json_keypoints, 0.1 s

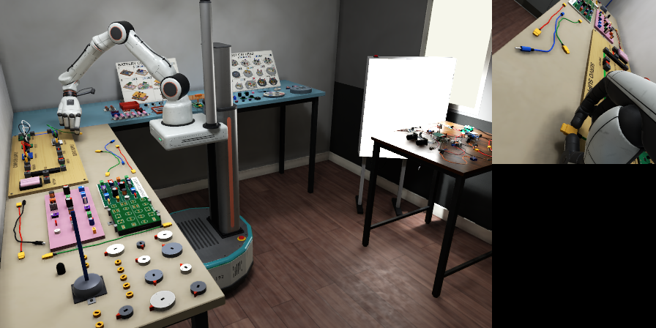R 529 -238 875, 9 2 -100, 12 99 3, 2, tips 25 49 154, 26 81 157, 9 64 89, -14 60 79, -31 59 72. Base. Camera 618 1889 1516, -41 -83 -39, -89 45 -2
{"arm": {"points": [518.0, -240.7, 995.0, 527.3, -248.8, 875.1, 529.9, -227.1, 875.9], "thumb": [24.7, 49.4, 154.4], "index": [26.0, 81.3, 156.5], "middle": [9.4, 63.8, 89.4], "ring": [-14.3, 59.8, 79.4], "little": [-31.1, 59.4, 71.9]}, "base": [0.0, 0.0, 0.000]}

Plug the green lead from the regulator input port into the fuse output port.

{"arm": {"points": [519.1, -236.8, 987.9, 540.0, -243.9, 869.6, 541.0, -223.9, 870.2], "thumb": [25.6, 55.7, 152.0], "index": [27.0, 75.3, 153.9], "middle": [9.4, 63.9, 89.4], "ring": [-14.6, 60.2, 79.2], "little": [-30.4, 59.3, 71.8]}, "base": [0.1, 0.1, 0.000]}
